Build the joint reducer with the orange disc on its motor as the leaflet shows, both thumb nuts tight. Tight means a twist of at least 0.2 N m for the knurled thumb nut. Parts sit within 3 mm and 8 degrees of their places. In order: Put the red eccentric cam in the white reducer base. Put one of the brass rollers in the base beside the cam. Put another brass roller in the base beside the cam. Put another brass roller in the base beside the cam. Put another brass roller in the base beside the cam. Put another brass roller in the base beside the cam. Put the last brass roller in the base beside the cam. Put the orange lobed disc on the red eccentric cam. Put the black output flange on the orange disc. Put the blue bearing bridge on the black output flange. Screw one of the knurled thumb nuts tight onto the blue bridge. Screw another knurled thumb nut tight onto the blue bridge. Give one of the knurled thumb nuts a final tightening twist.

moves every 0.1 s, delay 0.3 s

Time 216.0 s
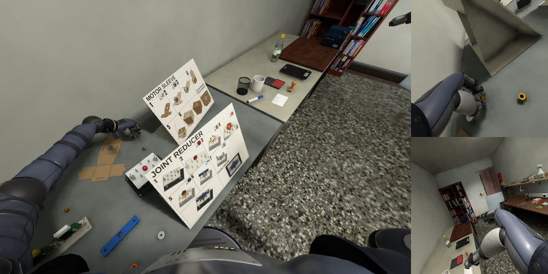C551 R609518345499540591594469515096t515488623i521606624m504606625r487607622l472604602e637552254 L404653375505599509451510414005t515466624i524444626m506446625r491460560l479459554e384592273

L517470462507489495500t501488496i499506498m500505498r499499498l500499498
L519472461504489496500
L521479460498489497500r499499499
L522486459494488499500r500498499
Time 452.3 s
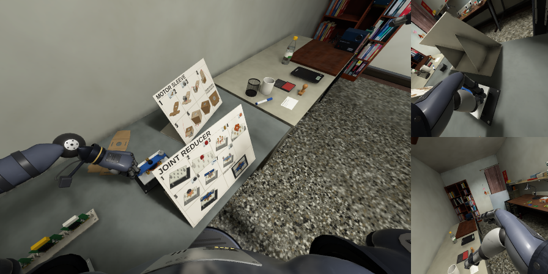C551 R609518345499540591594469515096t515488623i521606624m504606625r487607622l472604602e637551253 L426637310500600500400500494000t515453621i524448625m506447624r490460564l479461557e363568247

L506495512500489500500t500504500
L506499514500487500500i499497500
L505501512500488500500
L503502509500491500500t500499500i499501499m500501499
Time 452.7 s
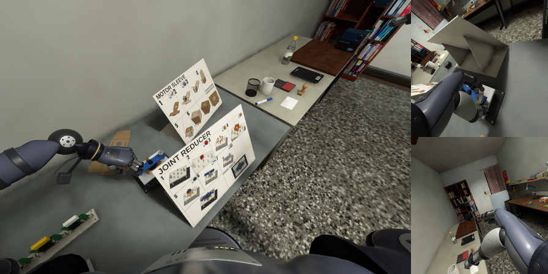C551 R609518345499540592594469515096t515488623i521606624m504606625r487607622l472604602e637551254 L427633313500600500401500484036t515479624i525429626m506427626r490460566l479461559e363567247

L502502505500495500500
hold
hold
hold
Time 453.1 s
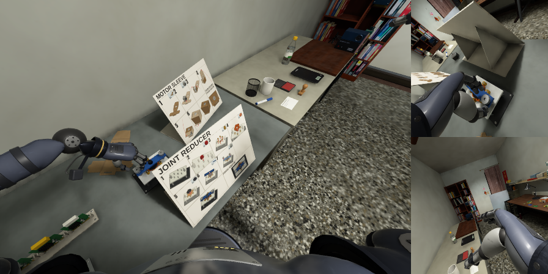C551 R609518345499540592594469515096t515488623i521606624m504606625r487607622l472604602e637551254 L429633318500600499405500468036t515479624i524428625m506428625r490460566l479461560e364568248

L500505500500499500500
L500510501500497500500
L501511501500497500500
L502509501500497500500
L502506502
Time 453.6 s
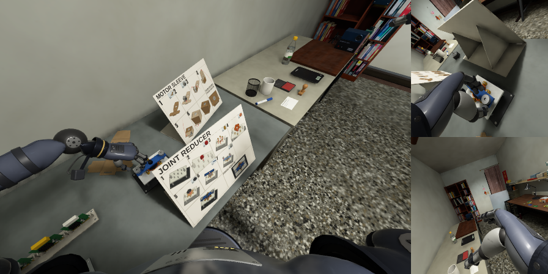C551 R609518345499540592594469515096t515488623i521606624m504606625r487607622l472604602e637551254 L429634318500600499405500468036t515479624i523428625m506428625r490460566l479461560e364569248

L501503501501499500500
hold
L500500500
hold
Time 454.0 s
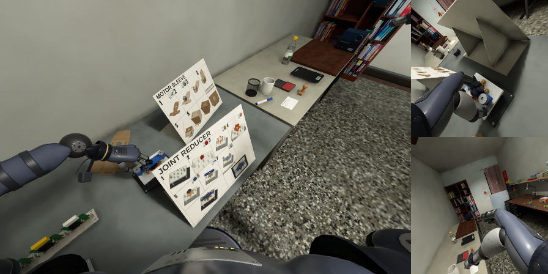C551 R609518345499540592594469515096t515488623i521606624m504606625r487607622l472604602e637551254 L430638318500600499407500464036t515479624i523428625m506428625r490460566l479461560e364570249

hold
Lt500497500i500503500m500503500
L500500500i500504500m500504500
Lt500497500m500504500
Lt500497500i500504500m500504500
Li500503500m500504500
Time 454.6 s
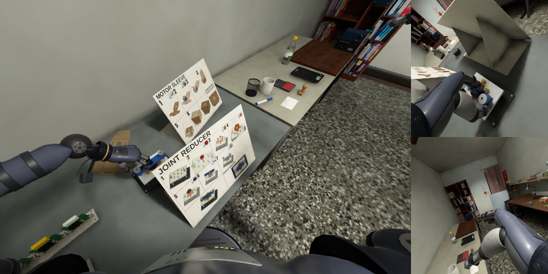C551 R609518345499540592594469515096t515488623i521606624m504606625r487607622l472604602e637551254 L430639318500600500407500463035t515478624i523428625m506428625r490460566l479461560e364570249

Lt500502500i500504500m500504500
Li500504500m500504500
Lm500504500
Li500504500m500504500
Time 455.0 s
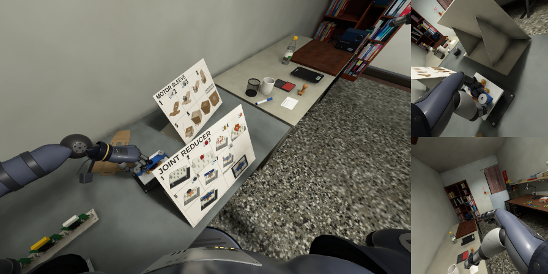C551 R609518345499540592594469515096t515488623i521606624m504606625r487607622l472604602e637551254 L430639318500600500407500463027t515476624i523434625m506434625r490460566l479461560e364570249

Li500504500m500504500
Li500504500m500504500
Li500499500m500504500
Li500499500m500504500
